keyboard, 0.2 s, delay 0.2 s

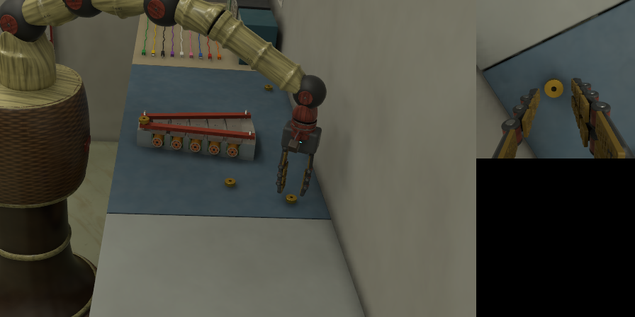R 231 882 1351, 0 100 1, -95 -1 30, 45. Base. Camera 935, 5 51 86, 100 -10 0

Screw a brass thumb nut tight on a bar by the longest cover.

> d1 f3 s1 q6
